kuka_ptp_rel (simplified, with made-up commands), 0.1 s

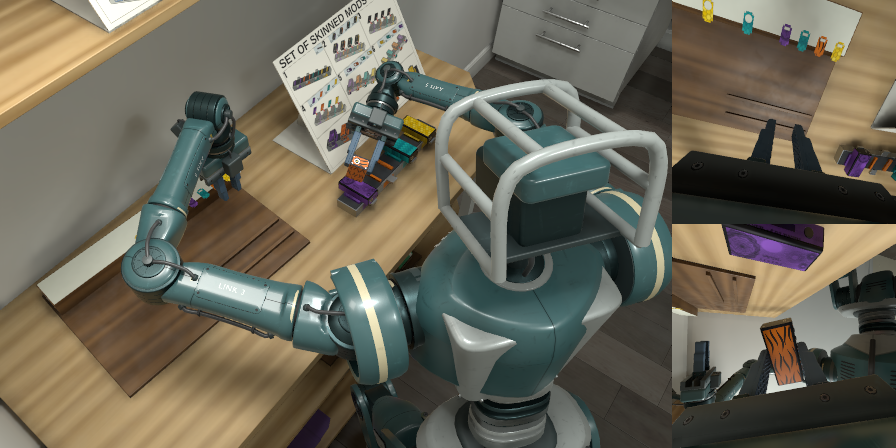R joints 87 -1 -97 36 -18 100 64, 458 85 960, -72 60 -34, -54 -80 -25, 37. L joints 104 62 -91 93 -83 101 63, 469 356 970, -1 -1 -100, 52 -85 0, 24. Torso joints 308. Base. Camera -337 350 1876, 58 -15 -80, -29 -96 -3

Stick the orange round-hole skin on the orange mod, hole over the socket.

R: PTP_REL {A1 0.77, A2 -1.88, A3 -1.00, A4 -3.14, A5 -2.22, A6 2.27, A7 -3.14}
R: GRIP(0.0)
L: PTP_REL {A1 -1.21, A2 0.28, A3 -0.28, A4 -3.44, A5 -1.07, A6 -1.05, A7 -3.86}
